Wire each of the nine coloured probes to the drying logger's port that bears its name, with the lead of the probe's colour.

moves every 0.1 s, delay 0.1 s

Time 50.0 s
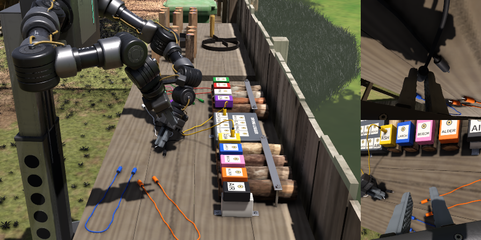C524 R492641560536585539527531409027e411582508 L476701638457582462563497422013e482618715

L507456504496506478500
L509459504496508475500e515473525
L510466505497509473500
L511472505499509472500
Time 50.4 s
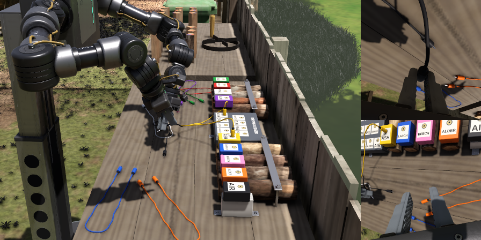C524 R492641560536585539527531409027e411582508 L480684640483591461550474417013e488608726

L512477505501509472500
L513479506502509472500
L514481506504510472500
L514483507505509472500
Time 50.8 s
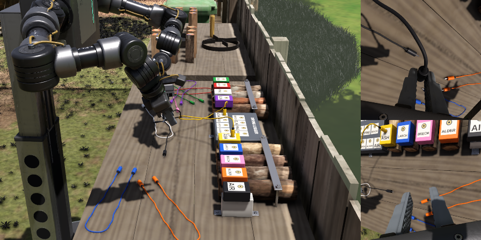C524 R492641560536585539527531409027e411582508 L485676642515592463525461412013e491600726

L515484507507509473500
L516485508508508473500e502477473
L518485508510508473500e501466462
L520486509512507473500e498461452
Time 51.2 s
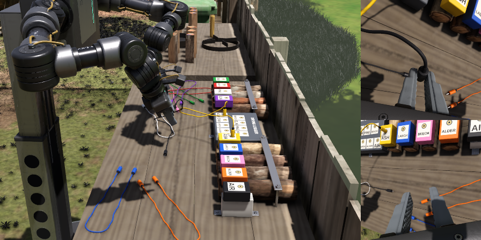C524 R492641560536585539527531409027e411582508 L492669645545584469500466406013e492590716

L525487510513506474500e495469454
L529489511514506474500e490483458
L535495512514505475500e489496466
L538502513514504478500
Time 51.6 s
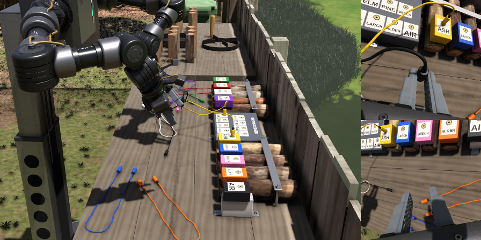C524 R492641560536585539527531409027e411582508 L503665649570568478482487403013e489581700

L534507511510502485500
L526509508506501491500
L514506505
hold
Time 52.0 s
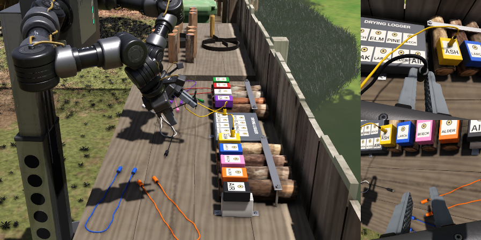C524 R492641560536585539527531409027e411582508 L514668653579559483479500402013e489584699

hold
L499500500
hold
hold
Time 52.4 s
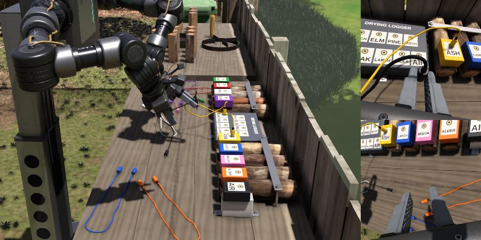C524 R492641560536585539527531409027e411582508 L514668653579559483479500402013e489584699

hold
L507500500
L514500499
L526501498e506496518
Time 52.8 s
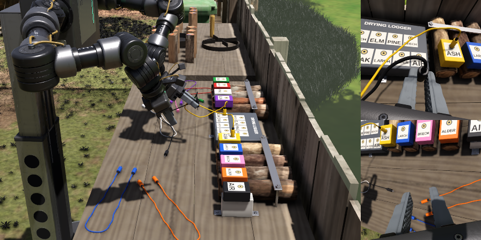C524 R492641560536585539527531409027e411582508 L517668652579559483479500402013e489583700

L535504497e507502526
L539513495500499501500e505510522
L538523493e501518514
L534531491e498524507
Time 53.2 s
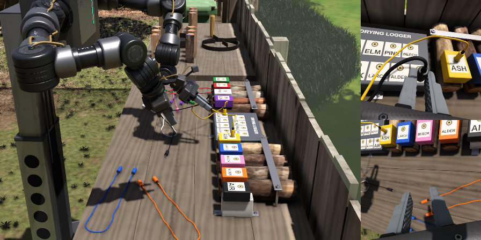C524 R492641560536585539527531409027e411582508 L531673651579560485481500402013e491587708

L528534491e495532505
L523533492500501500500e493532502
L519529494e492529498
L514521496e493521497
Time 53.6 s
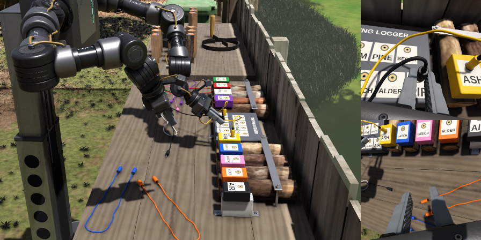C524 R492641560536585539527531409027e411582508 L542686647579560485480501402013e488599708

L509515497e495516498
L504510498e496512500
L501506499e498508502
L500504500e498507504
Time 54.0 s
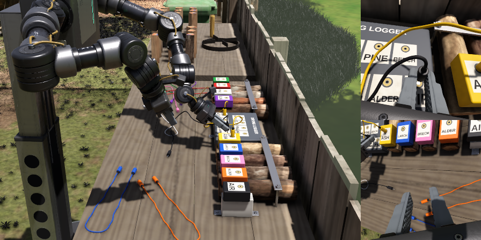C524 R492641560536585539527531409027e411582508 L544690646579560484480500402013e487604708

L500504501e498508504
L500504501
L499506500
L500506500
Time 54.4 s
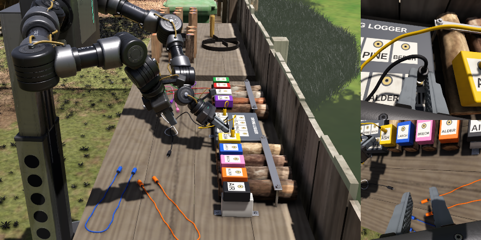C524 R492641560536585539527531409027e411582508 L544692647579560484480500402013e486606709

L500506500
hold
hold
hold
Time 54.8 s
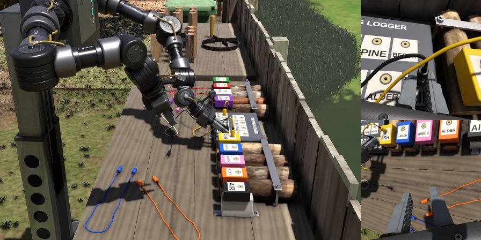C524 R492641560536585539527531409027e411582508 L544694646579560484480500402013e485607708

hold
hold
hold
L500504501
L500508501
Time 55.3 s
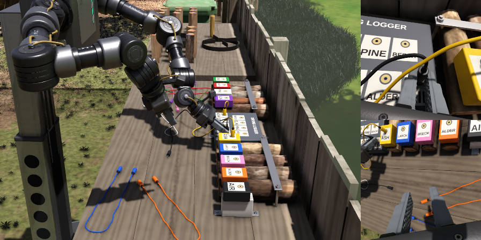C524 R492641560536585539527531409027e411582508 L544694646579560484480500402013e485608708

L500510501
L500512501e496511499
L500513501e495513501
L500516501e494514501
